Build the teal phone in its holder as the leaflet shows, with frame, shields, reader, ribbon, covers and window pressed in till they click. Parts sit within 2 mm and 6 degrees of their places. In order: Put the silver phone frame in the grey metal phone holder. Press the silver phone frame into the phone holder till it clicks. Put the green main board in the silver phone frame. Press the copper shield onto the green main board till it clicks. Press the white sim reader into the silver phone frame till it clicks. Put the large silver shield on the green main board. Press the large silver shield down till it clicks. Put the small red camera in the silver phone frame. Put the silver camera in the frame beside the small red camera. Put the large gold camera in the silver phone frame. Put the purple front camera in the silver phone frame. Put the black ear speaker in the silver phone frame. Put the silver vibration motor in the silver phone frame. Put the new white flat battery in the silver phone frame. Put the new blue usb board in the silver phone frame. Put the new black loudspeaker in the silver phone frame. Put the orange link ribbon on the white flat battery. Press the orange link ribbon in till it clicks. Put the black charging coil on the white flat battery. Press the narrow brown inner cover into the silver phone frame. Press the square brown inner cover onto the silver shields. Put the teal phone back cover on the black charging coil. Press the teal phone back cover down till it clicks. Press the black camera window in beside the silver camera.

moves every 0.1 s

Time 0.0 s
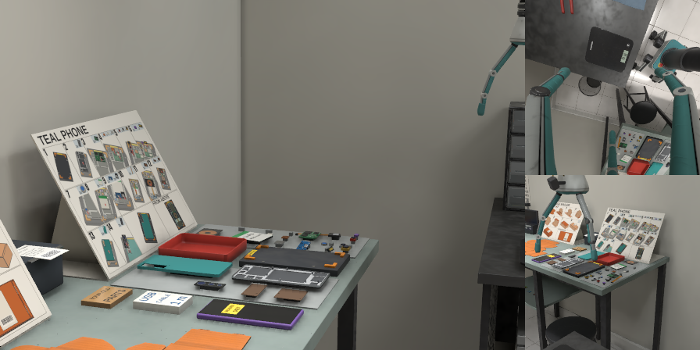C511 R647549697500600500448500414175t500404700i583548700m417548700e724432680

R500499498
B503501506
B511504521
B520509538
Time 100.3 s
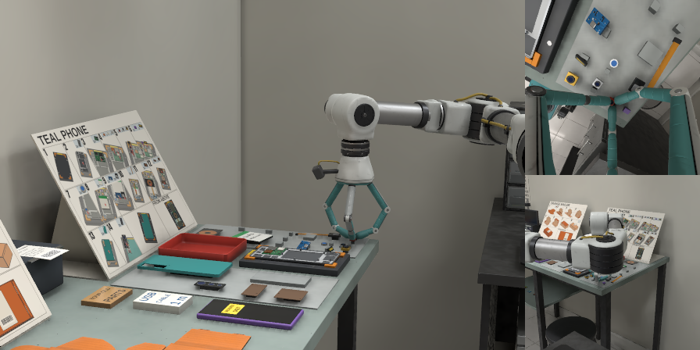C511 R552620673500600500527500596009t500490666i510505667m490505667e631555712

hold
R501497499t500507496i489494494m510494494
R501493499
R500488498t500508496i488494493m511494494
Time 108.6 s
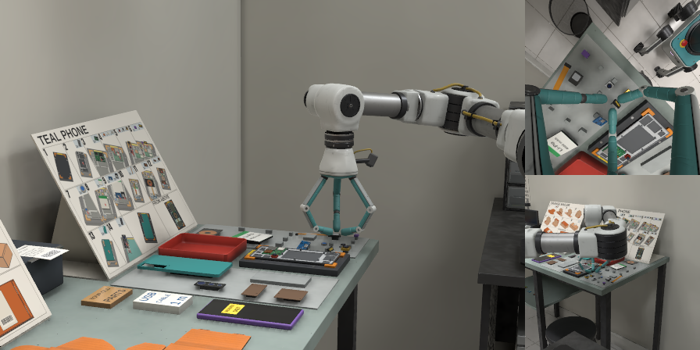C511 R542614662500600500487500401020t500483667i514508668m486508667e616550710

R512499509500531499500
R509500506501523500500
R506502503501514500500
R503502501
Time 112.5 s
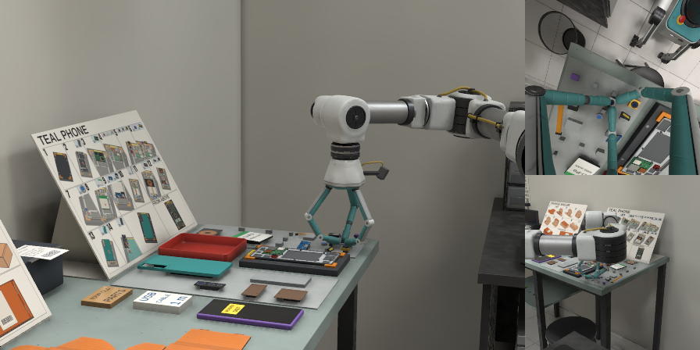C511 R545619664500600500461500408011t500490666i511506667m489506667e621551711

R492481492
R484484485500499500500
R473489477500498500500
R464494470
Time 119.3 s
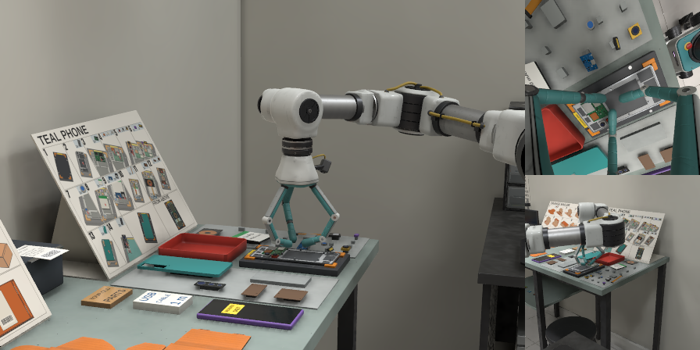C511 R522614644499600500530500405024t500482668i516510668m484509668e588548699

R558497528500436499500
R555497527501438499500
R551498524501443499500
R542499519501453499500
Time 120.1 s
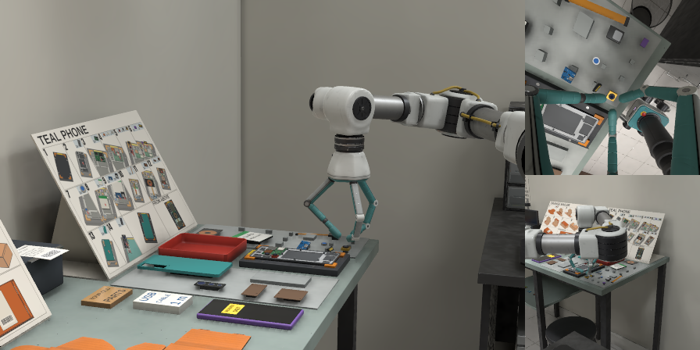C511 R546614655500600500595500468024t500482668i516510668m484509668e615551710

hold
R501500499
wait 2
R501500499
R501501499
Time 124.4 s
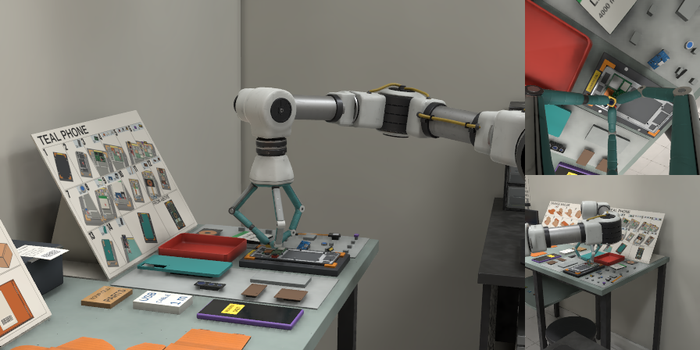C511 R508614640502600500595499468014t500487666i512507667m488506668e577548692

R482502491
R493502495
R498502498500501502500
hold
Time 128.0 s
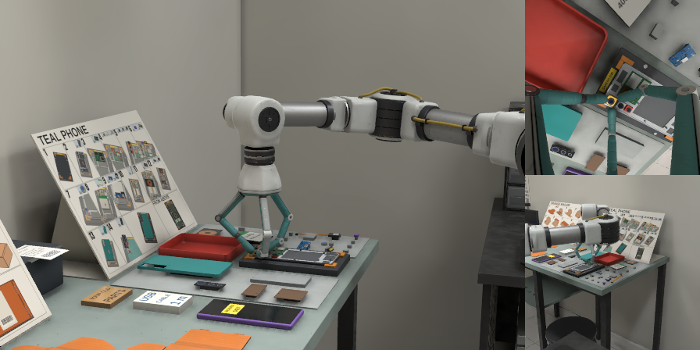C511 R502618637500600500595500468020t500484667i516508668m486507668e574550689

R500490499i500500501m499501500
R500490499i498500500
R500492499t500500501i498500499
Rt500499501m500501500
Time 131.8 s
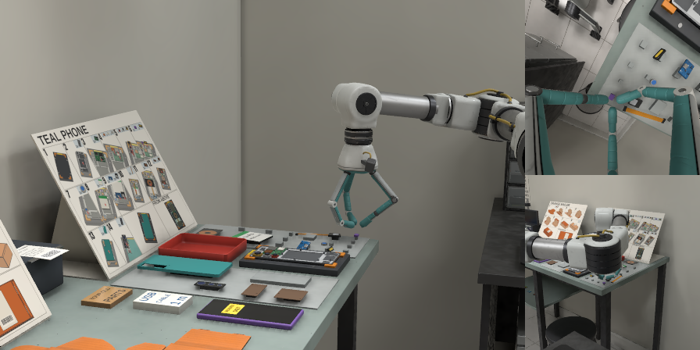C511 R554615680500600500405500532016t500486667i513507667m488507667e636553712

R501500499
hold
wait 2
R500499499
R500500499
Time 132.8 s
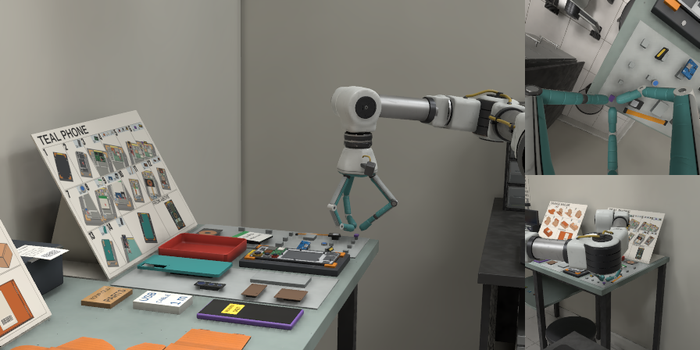C511 R554617680500600500405500532016t500486667i513507667m488507667e637554712

R501507498
R500506498
hold
hold
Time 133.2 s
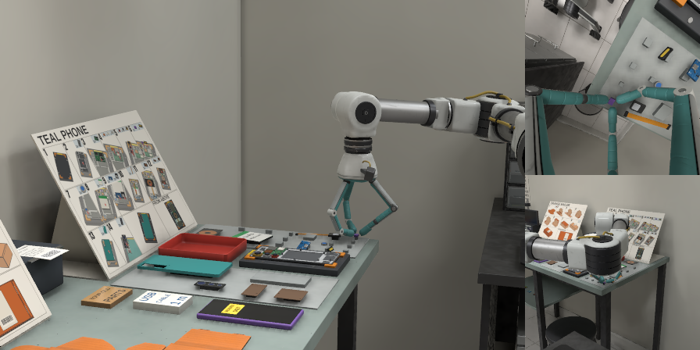C511 R554620680500600500405500532016t500486667i513507667m488507667e637554712

R501499499
Rt500502500i498499500m502499500
Rt500504500i496498500m504498500
Rt500504500
Rt500504500i496498500m504498500
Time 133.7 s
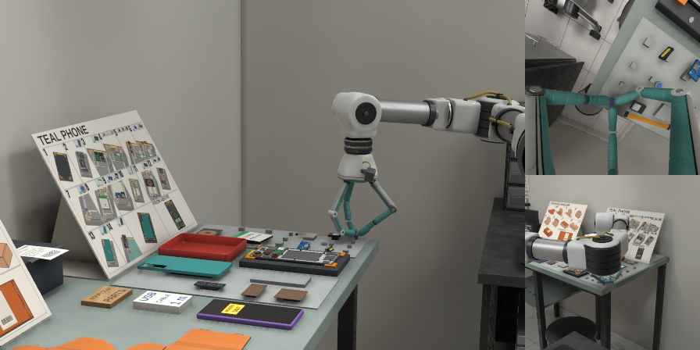C511 R554620680500600500405500532008t500489667i509505667m491505667e637554712

Rt500504500i496498500m504497500
Rt500504500i500500501m500499500
Rt500499500i499500499m501499499
Rt500502498i496498497m504498497
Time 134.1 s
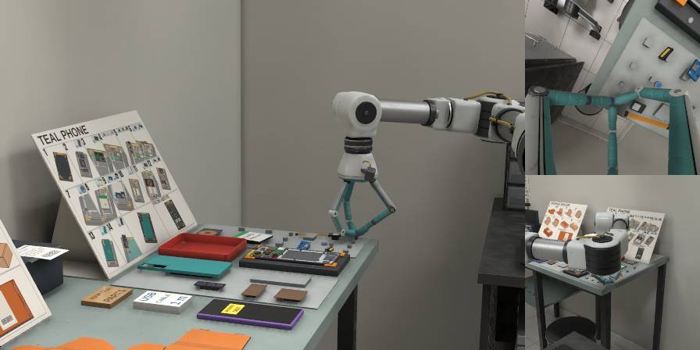C511 R554619680500600500405500532007t500492667i509505668m491505668e637554712

Rt500504497i493496495m507496495
Rt500506497i492495495m509495495
hold
hold
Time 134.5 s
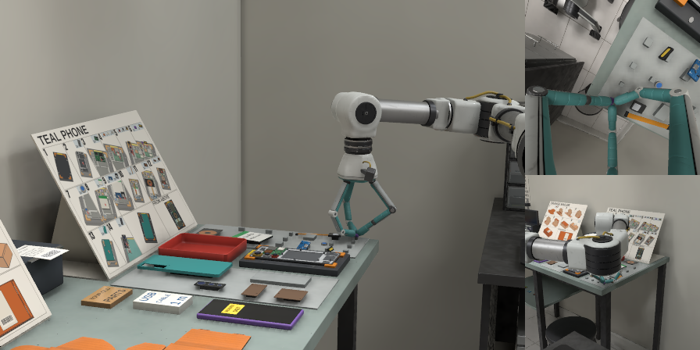C511 R554620680500600500405500532006t500491667i509505667m491505667e637554712

R500495499
R500491499
R499486497
R497483495
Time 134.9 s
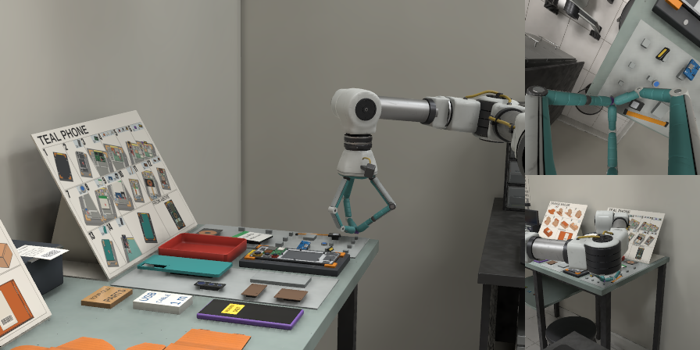C511 R554617680500600500405500532006t500491667i509505667m491505668e637554712

R489485490
R481489484501500499500e473496498
R470493476e459495495
R461496468500500499500e449496492
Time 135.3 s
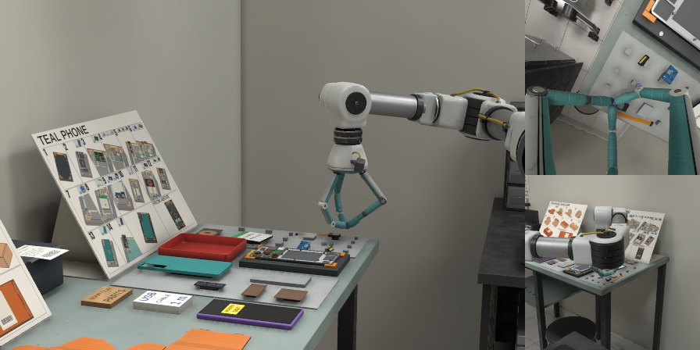C511 R547614675501600500405501532006t500491667i509505667m491505668e629553712

R453497462500500499500e439497487
R448498458e434497482
R444499455500500499500e432498477
R442499453e432498472
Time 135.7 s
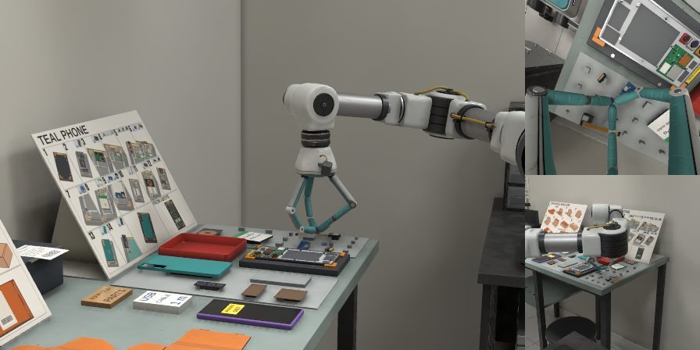C511 R529614663502600500405502532006t500491667i509505667m491505668e607551708

R443499453e434499468
R445499455500500500500e439499466
R450499459e448499467
R455499463
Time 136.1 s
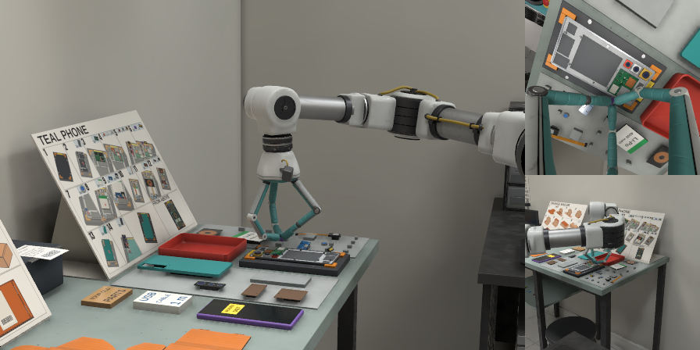C511 R511614650504600500405504532006t500491667i509505667m491505668e586550698

R464499470
R473501478500500500500
R484502486
R493503493
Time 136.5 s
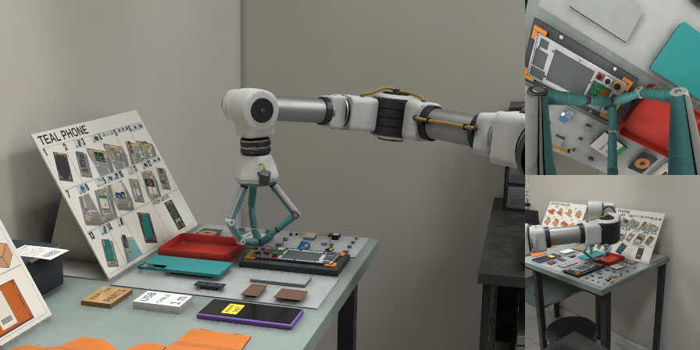C511 R501615644504600499405504532006t500491667i509505667m491505668e575550690

R498502497500500501500
R500501499
hold
hold
hold
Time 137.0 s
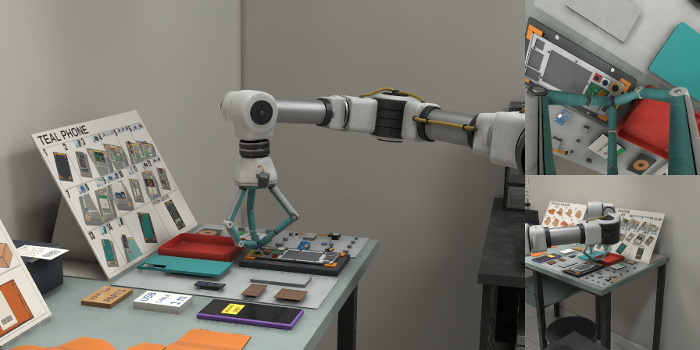C511 R501615644503600499405503532006t500491667i509505667m491505668e575551690

R501499499504500504500
R501500499508500507500
R501501499512500509500
R500503499512500509500
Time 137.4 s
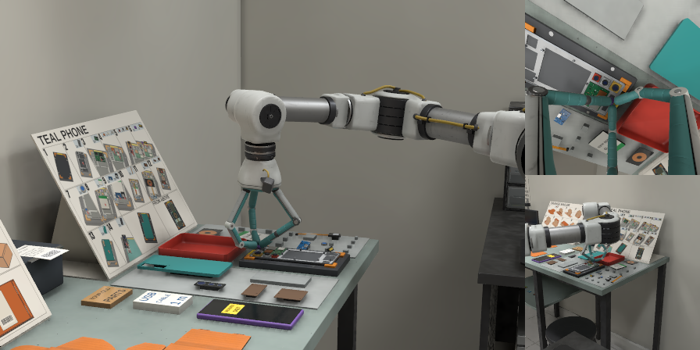C511 R501616644497600508405494532006t500491667i509505667m491505668e575549690

R500504499509500507500
R500504499
R501503499
R501502499
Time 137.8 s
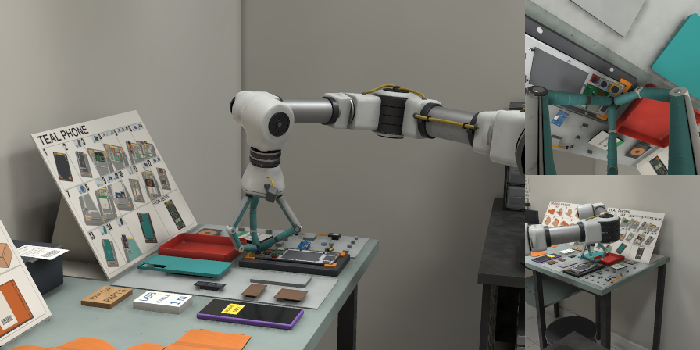C511 R500617645492599514406488531006t500491667i509505667m491505668e575548690

R502501497
R502500496
R502500495
R502500494
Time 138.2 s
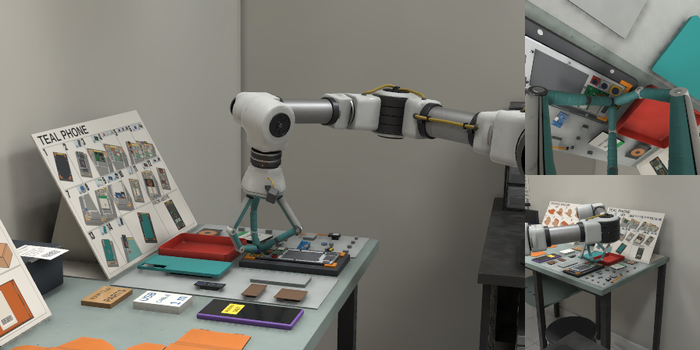C511 R500617644492599515406488532006t500492667i509505667m491505668e575549690

R503500496499500499500
R503500497497500497500
R502500497493500494500
R501501498490500492500
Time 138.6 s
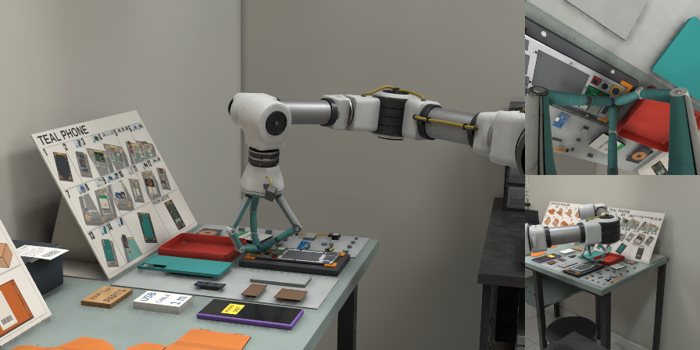C511 R501618644496599510406493532006t500492667i508506667m491506668e575549690

R501501498489500492500
R500501498490499493500
hold
R500500498497500497500t500504498i494496497m507496496
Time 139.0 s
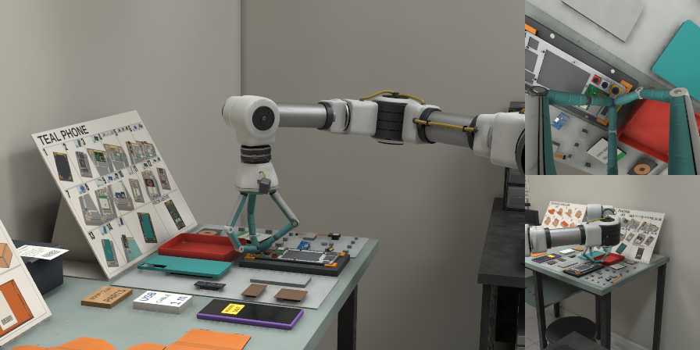C511 R501618643503600499405503532006t500492667i508506667m491505668e575552690

Rt500501499i498499499m503499499
Rt500499500i500501500m500501500
Ri501501500m499501500
Rt500498500i502502500m498501500
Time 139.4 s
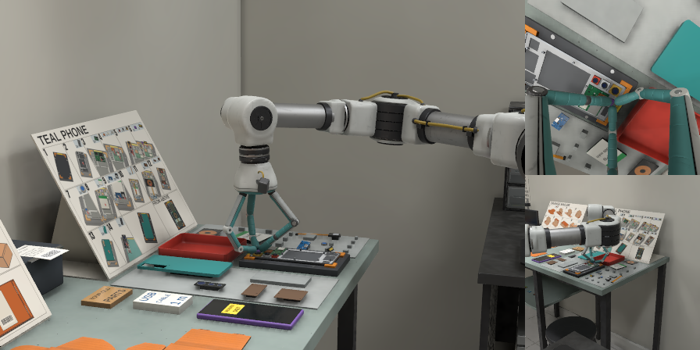C511 R501618643504600499405504532007t500492666i508506667m490506668e574552690

Rt500497500i503501500m498501500
R501499499
Rm498501501
Rm498501501
R501497499m498501501
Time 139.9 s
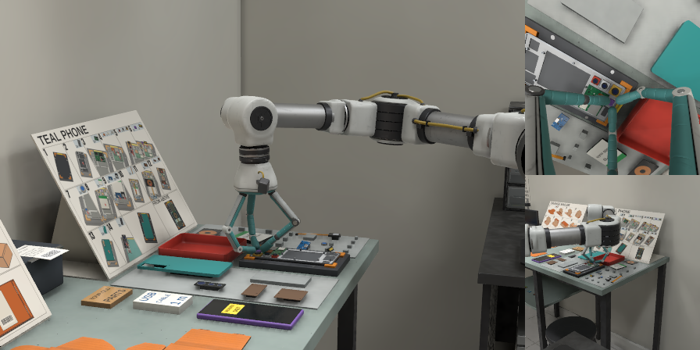C511 R501618643504600499405504532012t500489666i511507667m488507667e574552690

R501495499m499501501
R501492500m499501501
R500490500t500499501m501500500
R500490500
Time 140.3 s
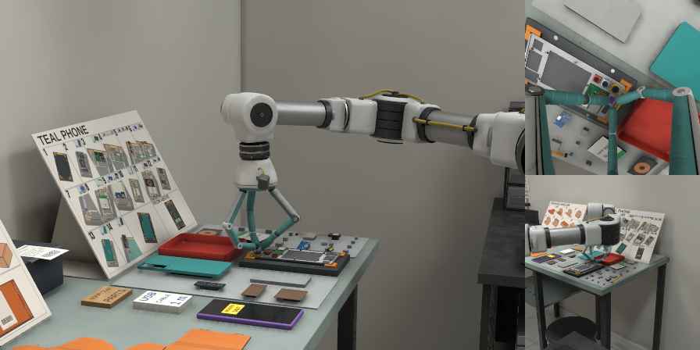C511 R501616643504600499405504532013t500488667i511507667m488507668e575551690

R500492499m501499499
Ri500499500
hold
hold
R501498499
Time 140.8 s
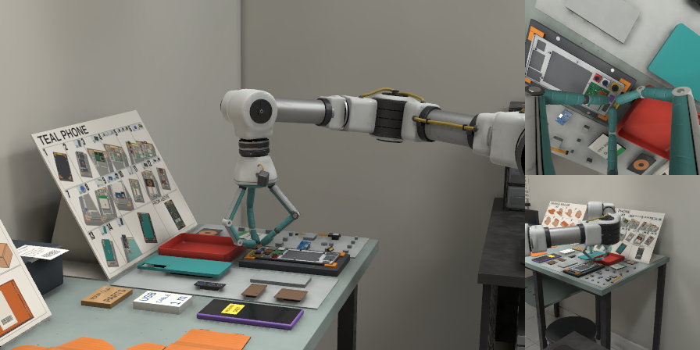C511 R501615643504600499405504532013t500488667i511506667m488507667e574551690

Rt500499500
hold
R502498500500502500500t500494500i505503500m496503500
R505498501501506500500t500489500i510506500m491505500
R510498503502514499500t500488500i511507500m489506500
R517497506504524499500
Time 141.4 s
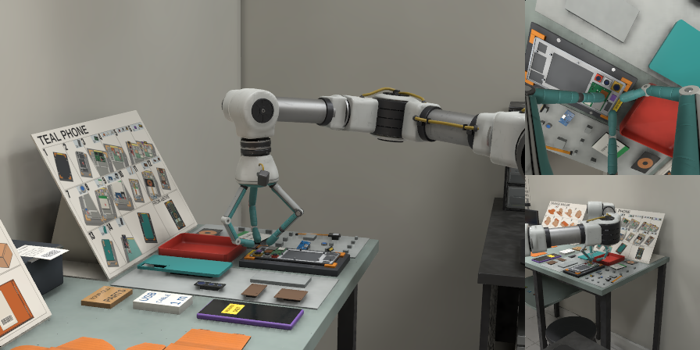C511 R502614644504600499408504538033t500477667i520511667m481511667e575550690

R523497509506534498500i503502500
R530496512507543498500e515494512
R535496514509550499500
R538495516510555500500
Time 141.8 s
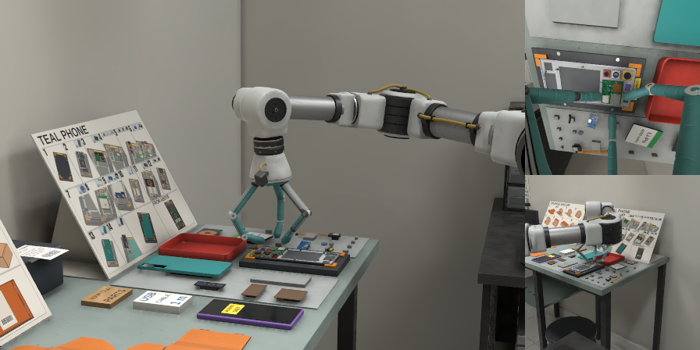C511 R510614647506600503427502568040t500474667i523513667m477513668e580549694

R540495517511559501500
R541495517512561501500
R542495517513561502500
R541495516513559503500e521486512
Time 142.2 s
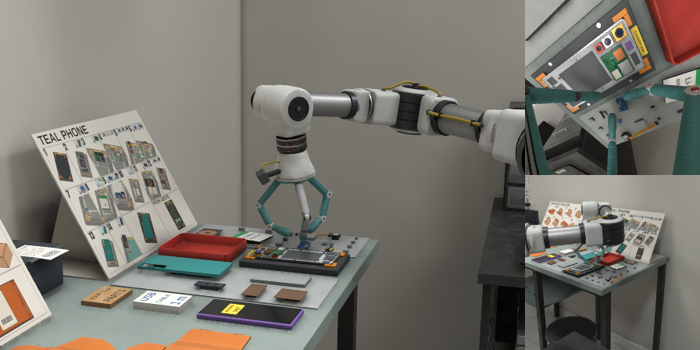C511 R525612653511599511492490599040t500474667i523513667m477513668e587547699

R538495515513555504500e521484511
R534495514512550504500e520485510
R529497511510542504500
R522498509509533503500
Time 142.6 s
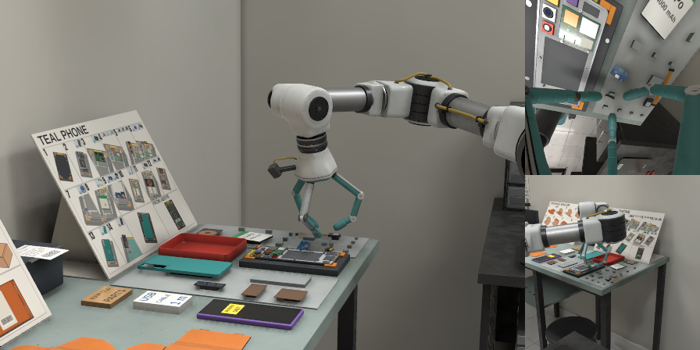C511 R535611658515597517543479588040t500474667i523513667m477513668e594543702

R515500506506523502500
R509501503504513501500
R505502501
R502502499
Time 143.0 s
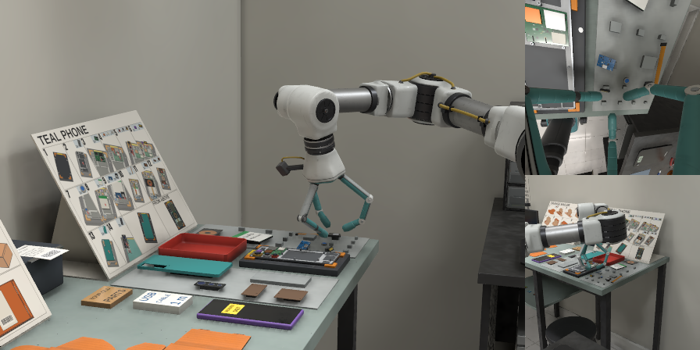C511 R540612660517597519564474572040t500474667i523513667m477513668e596542703

hold
hold
R501499499
R501499499
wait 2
R501500499500501500500
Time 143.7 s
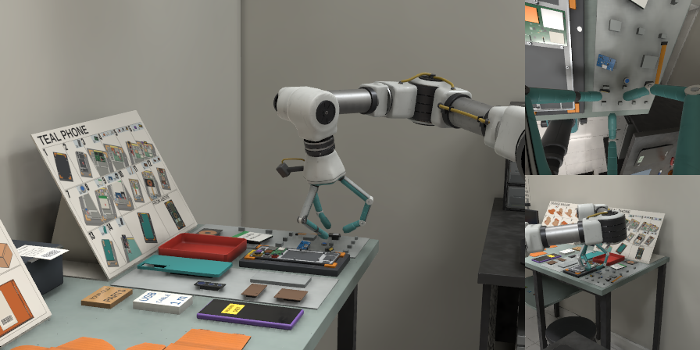C511 R541612660517597519564474572040t500474667i523513667m477513668e596543703

R502501499500502500500
R502505499
R501508499500502500500
R501511499
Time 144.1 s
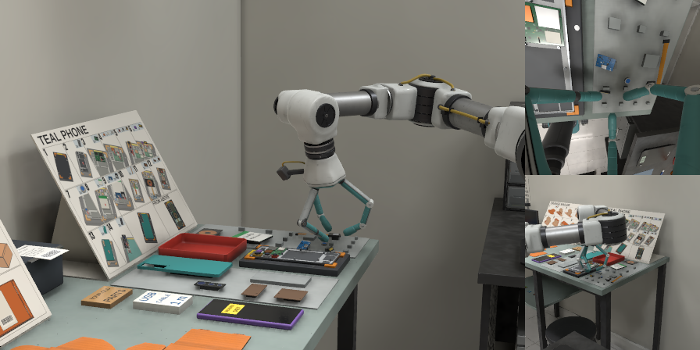C511 R541614660518597519566474571040t500474667i523513667m477513668e596544703

R501511499
R501510499
R501508499
R502504500
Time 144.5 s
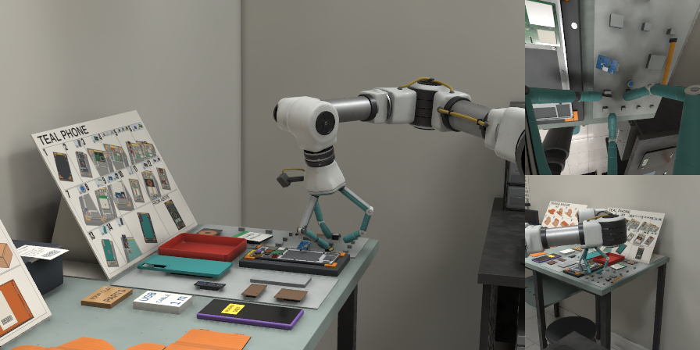C511 R541618660518597519566474570040t500474667i523513667m477513668e596545703

R503502502
R505500505
R508499507
R510499509
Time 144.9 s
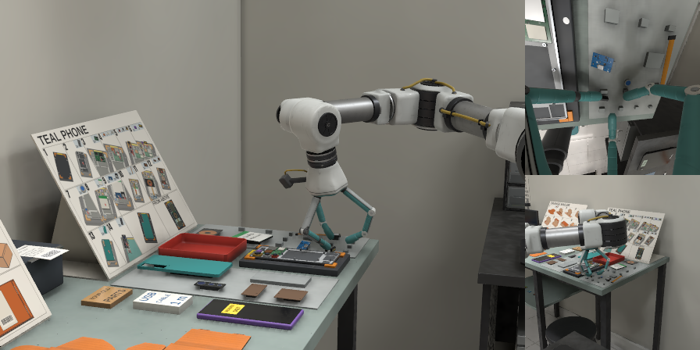C511 R543618662518597519566474570041t500473668i523513667m477513668e598546704

R511498510
R512499512
R513500513t500506499
R513502513t500509497
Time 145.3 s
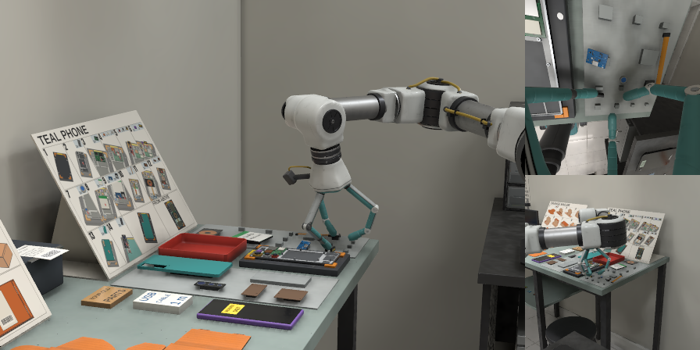C511 R544617663517597518566475571046t500465671i523513667m477513668e602546705

R513503513t500512496
R511503512t500515494
R510503510t500517492
R510500510t500520491
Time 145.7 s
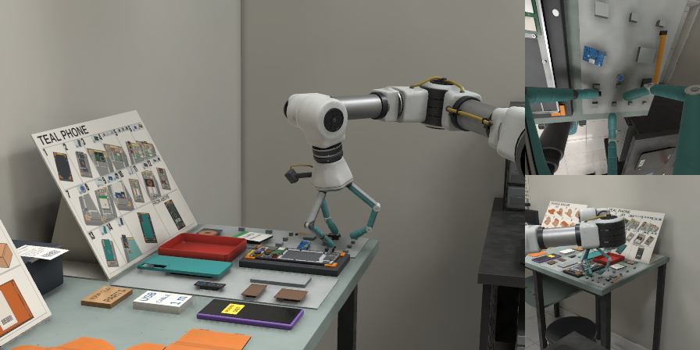C511 R546617665518597519566474571038t500476667i523513667m477513667e604546706

R508497508t500514493
Rt500497502
Rt500493503
Rt500493503
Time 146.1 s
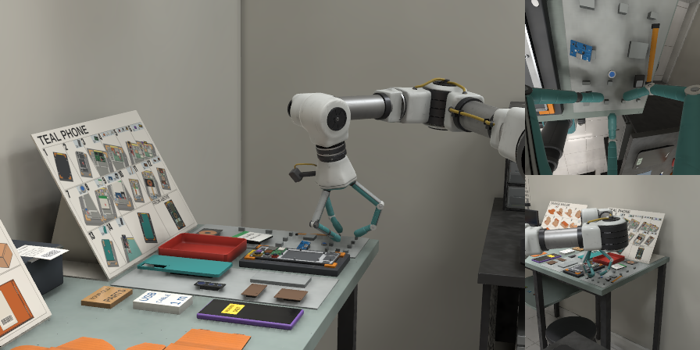C511 R547616667518597518566474570039t500476667i523513667m477513667e605546707

hold
hold
hold
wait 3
R500499500
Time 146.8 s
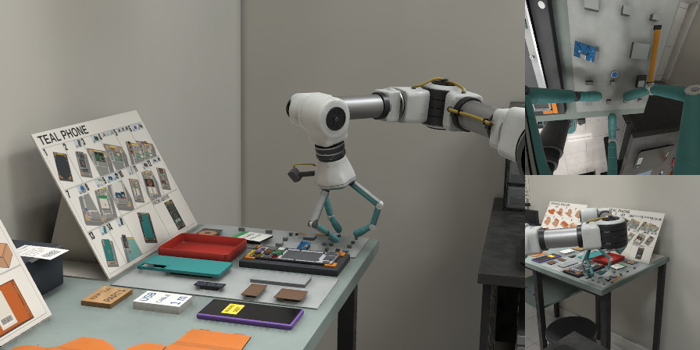C511 R547616666518597519566474570040t500474667i523513667m477513667e605546706

hold
hold
hold
R501497499
R501495498t500503500i498498500m503499500
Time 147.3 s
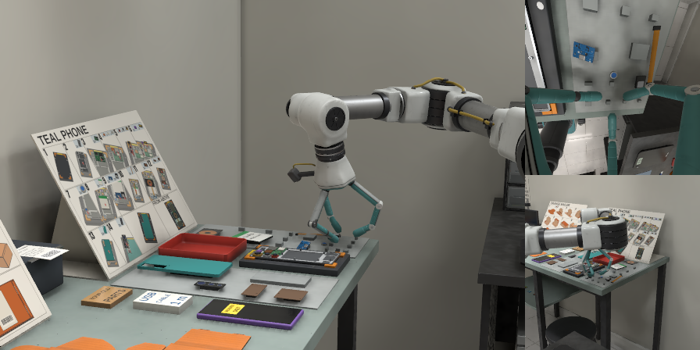C511 R547616667518597519566474570040t500474667i523513667m477513667e605546707

R501493498501503501500t500508500i493496500m507496500
R500493498501506502500t500501500i499499500m501499500
R500495499501513504500t500503498i496498498m504497498e505495501
R500496499502521505500t500504500i497498500m503498500e506497502
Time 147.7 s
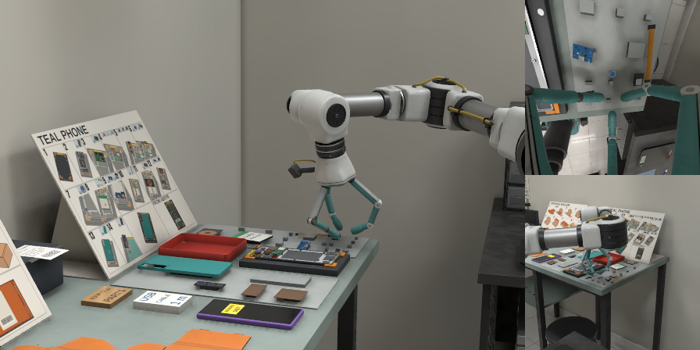C511 R547615667517597518571475566032t500478667i519511667m481511667e605545707

R501497499503530507500t500504500
R500498498503538509500t500503501i497498501m504498501
R500498498504545511500t500501500i499499500m502499500
R500498498504551512500t500504498i496498498m504498498
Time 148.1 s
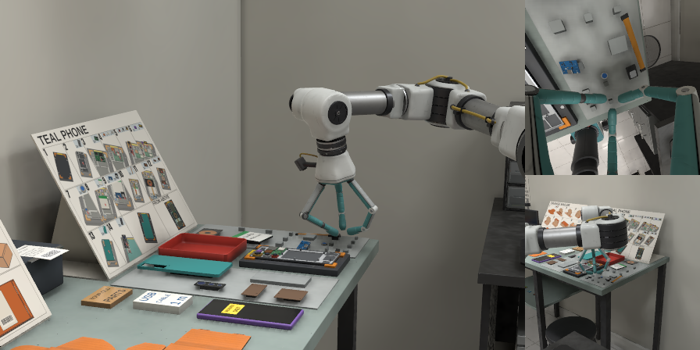C511 R546614666515598516592480533021t500483667i515508667m486508667e607545707

R500498498504557512500t500501500i499500500m501500500e511501504
R500498498503561512500t500502499i497498499m503498499
R499498498503565512500t500500501i501500501m499501501
R500498498502567511500t500500501
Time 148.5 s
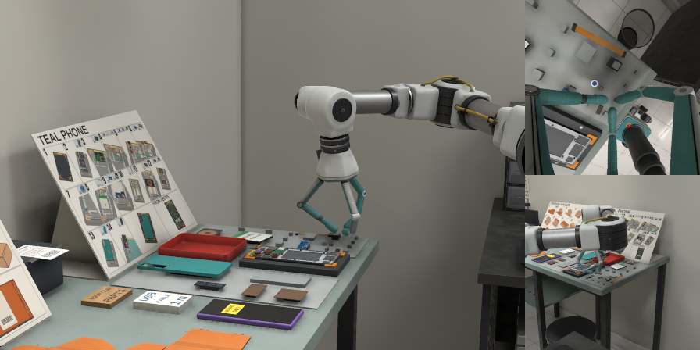C511 R546614666511599512595493468016t500485666i512507666m488507667e611545708

R500498498501568511500i501501501e513503504
R500498497501567510500
R499498497500566509500
R499498498499564508500e514501504
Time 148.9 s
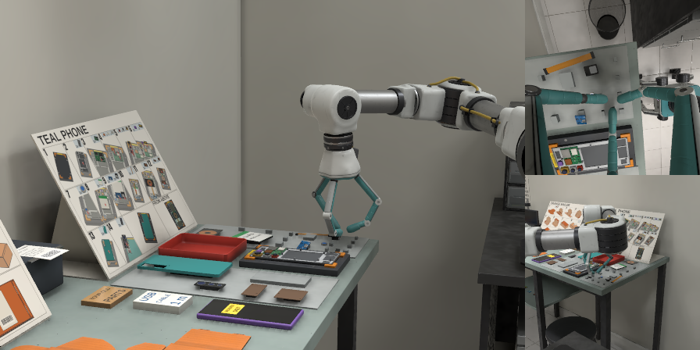C511 R545614665506600507547503412018t500484667i513508667m487508667e614546709

R499498498498560506500
R500498498498555505500
R500498498498548504500
R500499498498542503500
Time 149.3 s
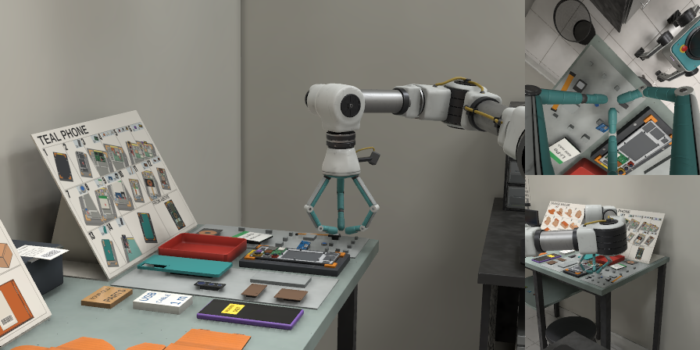C511 R544614664502600502485502401018t500484667i513508667m487508667e618546710

R500499498498533503500
R500500499499525502500
R500501499499515501500
R501502499
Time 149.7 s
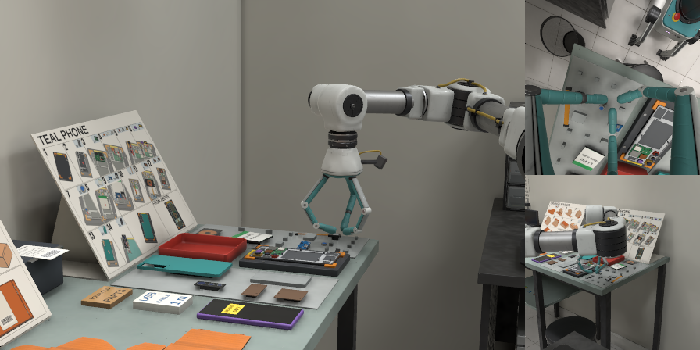C511 R544614664500600500455500411018t500484667i513508667m487508667e619547710

R501502499500503500500
R501502499
hold
hold
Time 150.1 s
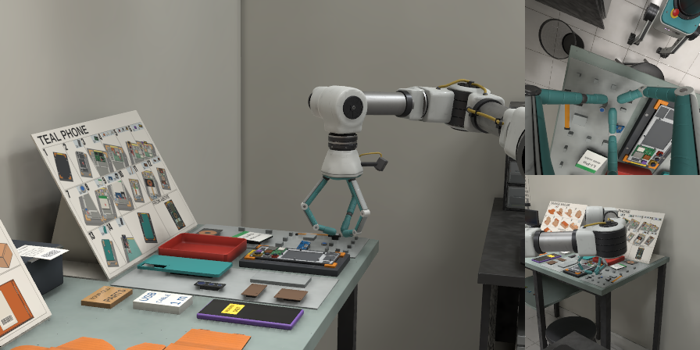C511 R544615664500600500453500412018t500484667i513508667m487508667e620547710

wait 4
R501498498
hold
hold
R500498496
R499499494
R499499490
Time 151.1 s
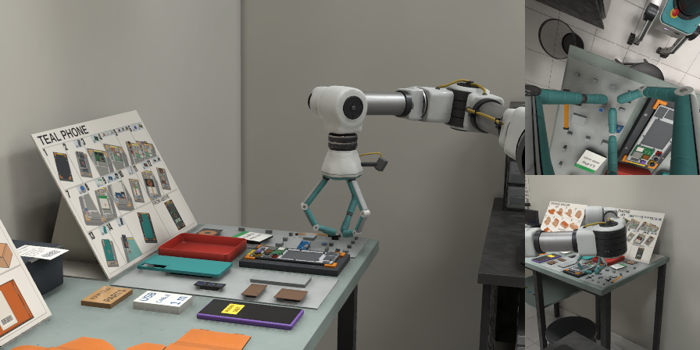C511 R544615664500600500453500412018t500484667i513508667m487508667e619547710

R498499487e493496498
R498499486
R498498485
R498499487
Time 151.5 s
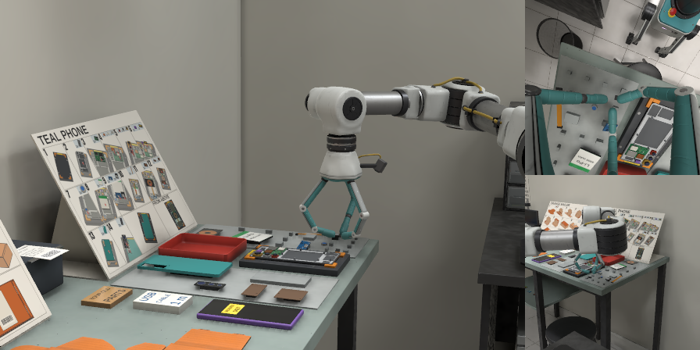C511 R543615660500600500453500412018t500484667i513508667m487508667e616546710

R498498490
hold
R500499496
hold
